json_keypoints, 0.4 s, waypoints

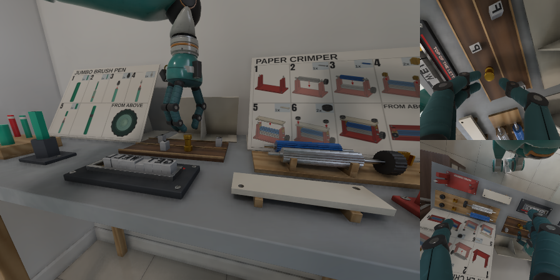R 321 -187 1123, 0 0 -100, 0 100 0, 126, tips 0 -75 146, 12 74 147, -12 74 147. L 528 -1 875, 0 0 -100, 71 -71 0, 31, tips 0 24 145, 12 -23 146, -12 -24 146. Base. Camera 184 -12 926, 96 -12 -26, -13 -99 0
{"right": {"points": [321.2, -187.1, 1243.1, 321.3, -260.0, 1123.1, 321.4, -113.9, 1123.2], "thumb": [0.0, -74.9, 145.6], "index": [11.5, 73.6, 146.7], "middle": [-11.5, 73.6, 146.7]}, "left": {"points": [528.0, -1.3, 995.5, 546.0, -19.0, 875.4, 510.0, 16.9, 875.5], "thumb": [0.0, 24.3, 145.2], "index": [11.5, -23.3, 146.4], "middle": [-11.5, -23.9, 146.2]}, "base": [0.0, 0.0, 0.000]}

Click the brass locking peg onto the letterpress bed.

{"right": {"points": [321.3, -187.0, 1243.1, 321.4, -260.0, 1123.1, 321.5, -113.9, 1123.2]}, "left": {"points": [528.1, -0.8, 974.9, 541.1, -13.5, 854.9, 514.9, 12.5, 855.0], "thumb": [0.0, 17.4, 145.2], "index": [11.5, -15.0, 146.4], "middle": [-11.5, -17.0, 146.2]}, "base": [-0.1, 0.1, 0.000]}
